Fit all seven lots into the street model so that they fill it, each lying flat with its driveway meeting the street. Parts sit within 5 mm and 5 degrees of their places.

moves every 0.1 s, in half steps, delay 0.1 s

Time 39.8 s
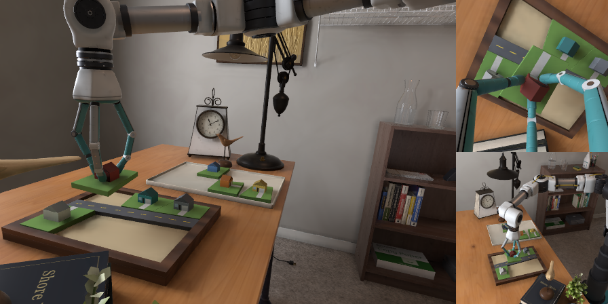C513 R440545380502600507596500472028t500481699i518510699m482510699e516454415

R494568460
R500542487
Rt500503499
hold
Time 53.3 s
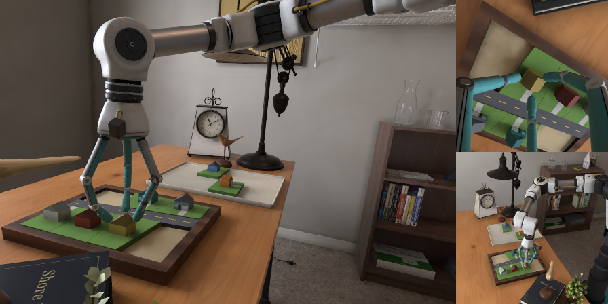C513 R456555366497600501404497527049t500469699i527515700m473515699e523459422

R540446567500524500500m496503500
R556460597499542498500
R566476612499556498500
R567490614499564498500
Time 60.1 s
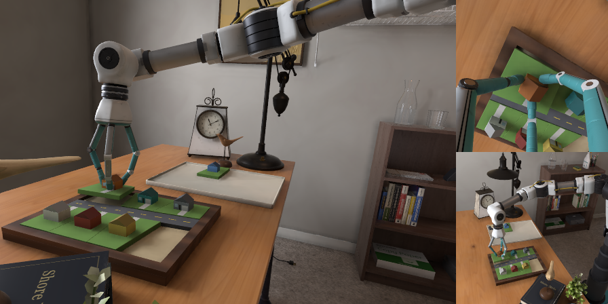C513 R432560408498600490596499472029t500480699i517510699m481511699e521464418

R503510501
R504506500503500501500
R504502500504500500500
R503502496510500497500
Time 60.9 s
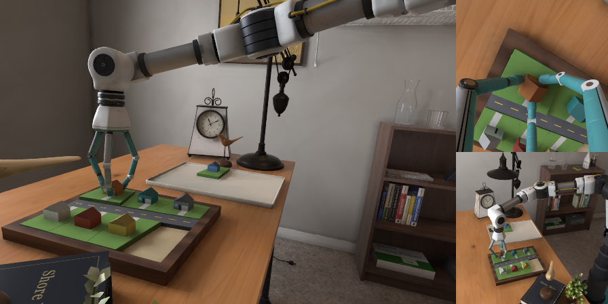C513 R432563408500600497596499472029t500480699i517510699m480511699e519465416

Rt500504499i491497498m511497498
hold
hold
hold
Rt500502500i495498499m505498499
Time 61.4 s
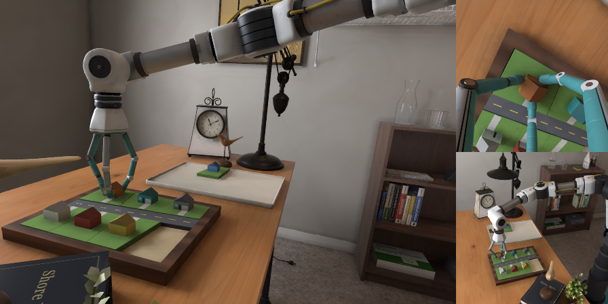C513 R432564408501600500596499472029t500480699i517510699m480512700e518465414

R504492498t500501500i500500499m501500500
R504486498t500499500i501500500m499500500
R503478496t500498500i501501500m499501500
R503462496t500497500i502501500m499501500
R504446498t500497500i503502500m498502500
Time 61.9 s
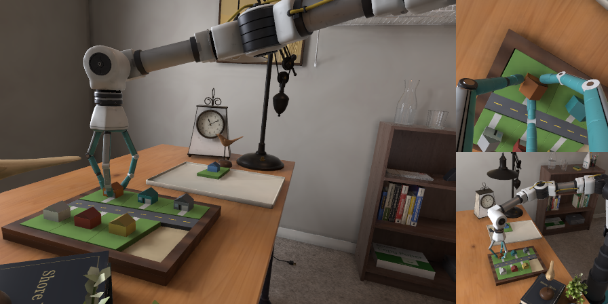C513 R433561408501600501596499472033t500478699i519511699m478513700e518463415

R514438501499500503500t500492500i509505500m493504499
R532442510500502504500t500488500i511506500m491505499
R571454528501502506500
R607466547502502508500m497502500
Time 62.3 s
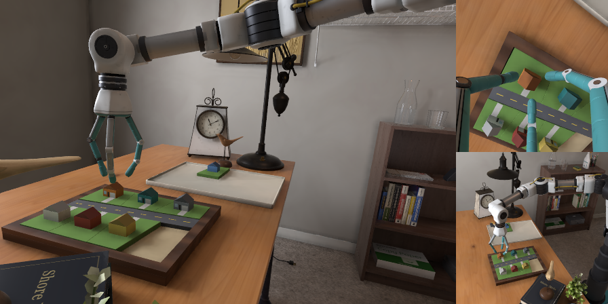C513 R437552410499600501596502471056t500466699i529517699m470518699e524458423

R631480566501500511500
R637490574500500513500e649478602
R631496584501500515500
R624498593502502517500
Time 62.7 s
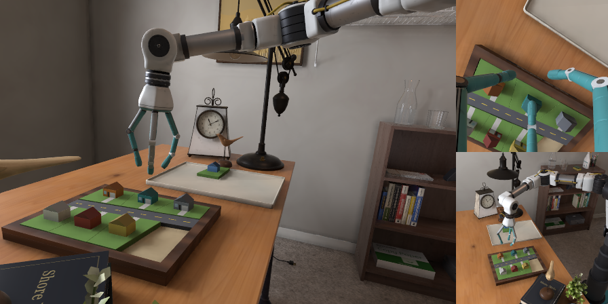C513 R459550423490599502595510471058t500465699i530518699m469518699e550453442

R614500603502502517500
R607500611502502517500
R593500620502502517500
R584500628502502517500
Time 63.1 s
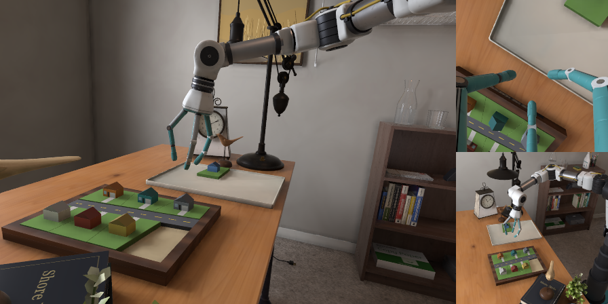C513 R475550439481598504594519470058t500464699i530518699m469518699e570452449

R573504633504502516500
R563506639504500516500
R550510641503500514500
R539514640502500512500
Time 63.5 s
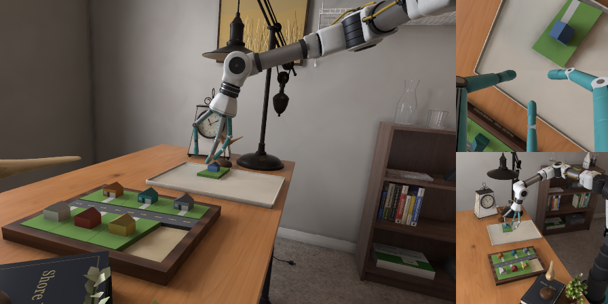C513 R487551463472596506591529470058t500464699i530518699m469518699e590450451

R525518616503502510500
R516522582502502508500
R509516543
hold
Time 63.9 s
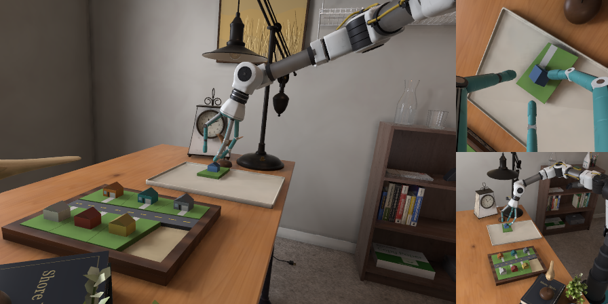C513 R491555482466594507589534470058t500464699i531518699m469518699e594451451

hold
hold
hold
hold
R500512496502500499500t500502500i498499500m502499500
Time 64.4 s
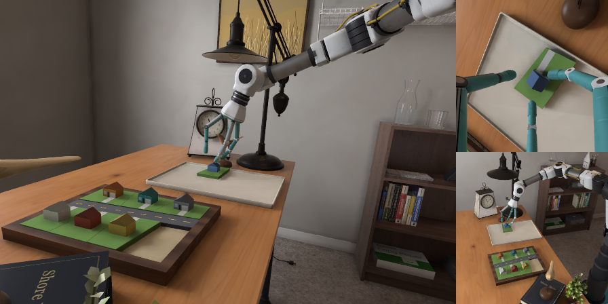C513 R491555484466594507589535470058t500464699i530518699m469518699e594451451

R499528494t500504500i496497500m504498500
R499542494t500504500m504498500
R500544496t500504500i496497500m504498500
R500534496t500504500i496498500m504497500
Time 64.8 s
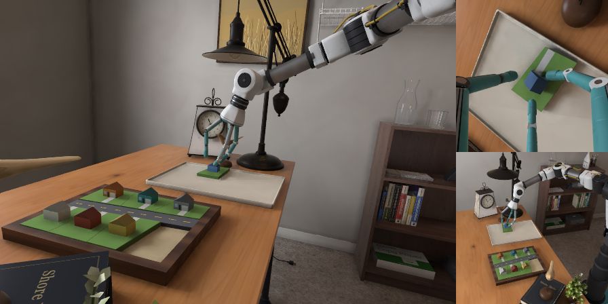C513 R491560483466594507589534470051t500468699i527516699m472516699e592452451

R501524497t500504500i496498500m504497500
R500510496t500504500i496498500m504498500
Rt500504500i496498500m504498500
Rt500504500i496498500m504498500
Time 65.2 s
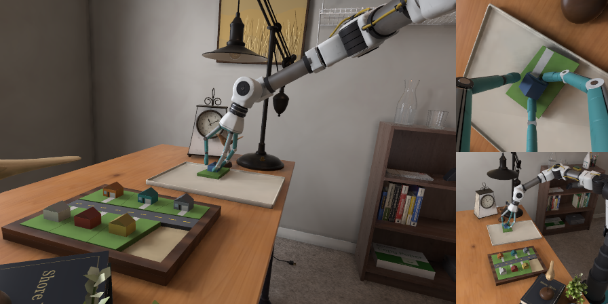C513 R491565483466594507589534470040t500473699i523513699m477513699e590454451

Rt500504500i496498500m504498500
Rt500504500i496498500m504498500
Rt500499500i500501500m504498500
Rt500502499i496498499m503498499
R503494496t500507498i491495497m507496497
R503476494t500506499i493496498m505497498
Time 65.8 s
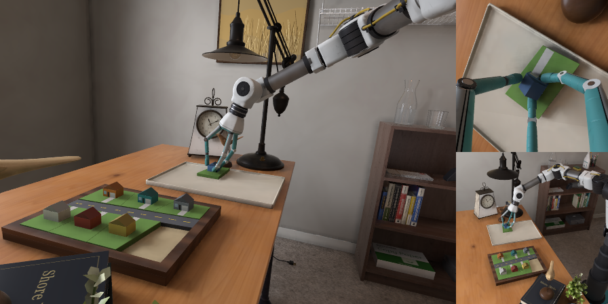C513 R491565483466594508589534470033t500476699i520511700m482511700e590454451

R505452484
R512424455500500500500t500502499i493497498
R521410421m506498498
R528416387
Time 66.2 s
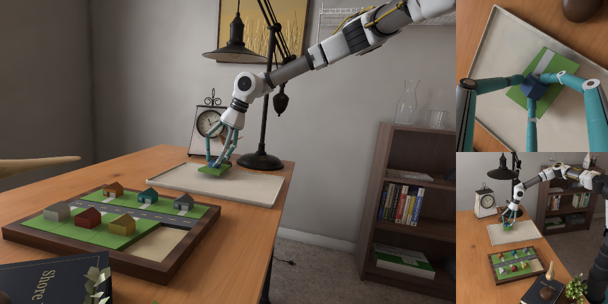C513 R492558479466594508589534470029t500479699i519510699m482510699e597450451

R530434369502498499500t500503500i492497498m508497498
R526456357t500504500i491496498
R520472351501498497500t500504499i490496497m509497498
R513484350501500497500
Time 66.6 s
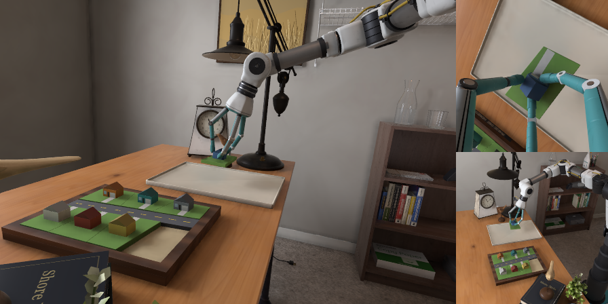C513 R496548460466594509589535471029t500479699i519510699m482510699e604447450

R507490347
R501496348501498497500
R493496347504498498500i490497497
R485498349m510497497e419518505
